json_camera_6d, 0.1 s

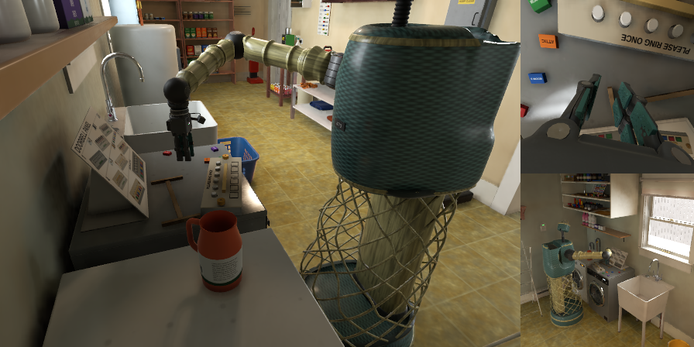R -278 -72 1135, 2 90 44, -6 44 -90, 33. Base. Camera 573, 1 -88 -47
{"arm": {"position": [-0.278, -0.072, 1.135], "rotation": [0.998, 0.008, -0.059, -0.056, 0.441, -0.896], "gripper": 0.033}, "base": [0.000, 0.000, 0.000]}

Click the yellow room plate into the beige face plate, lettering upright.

{"arm": {"position": [-0.309, -0.095, 1.179], "rotation": [0.988, 0.047, -0.150, -0.155, 0.433, -0.888], "gripper": 0.033}, "base": [0.000, 0.000, 0.000]}
